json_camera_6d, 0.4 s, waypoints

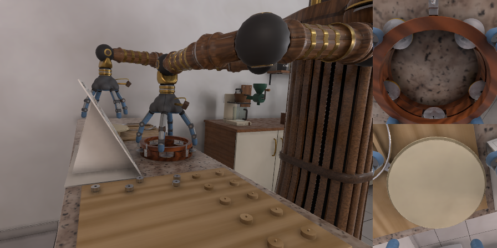R -394 -56 1079, -3 99 16, -65 10 -76, 195, tips 0 -110 179, 109 0 179, 0 109 179, -109 0 179. L -77 62 850, -3 99 16, -7 16 -98, 195, tips 0 108 179, 109 0 179, 0 -109 179, -108 0 179. Base. Camera 1121, 3 -99 -16
{"right": {"position": [-0.394, -0.056, 1.079], "rotation": [0.762, 0.129, -0.634, -0.646, 0.100, -0.757], "gripper": 0.195, "thumb": [0.000, -0.110, 0.179], "index": [0.109, 0.000, 0.179], "middle": [0.000, 0.109, 0.179], "ring": [-0.109, 0.000, 0.179]}, "left": {"position": [-0.077, 0.062, 0.850], "rotation": [0.997, 0.039, -0.067, -0.073, 0.158, -0.985], "gripper": 0.195, "thumb": [0.000, 0.108, 0.179], "index": [0.109, 0.000, 0.179], "middle": [0.000, -0.109, 0.179], "ring": [-0.108, 0.000, 0.179]}, "base": [0.000, 0.000, 0.000]}

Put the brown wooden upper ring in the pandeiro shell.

{"right": {"position": [-0.394, -0.056, 1.079], "rotation": [0.773, 0.127, -0.622, -0.634, 0.106, -0.766], "gripper": 0.195, "thumb": [0.000, -0.110, 0.179], "index": [0.109, 0.000, 0.179], "middle": [0.000, 0.109, 0.179], "ring": [-0.109, 0.000, 0.179]}, "left": {"position": [-0.077, 0.067, 0.850], "rotation": [0.997, 0.040, -0.067, -0.073, 0.159, -0.985], "gripper": 0.184, "thumb": [0.000, 0.100, 0.181], "index": [0.095, -0.001, 0.183], "middle": [0.000, -0.098, 0.182], "ring": [-0.094, -0.001, 0.183]}, "base": [0.000, 0.000, 0.000]}
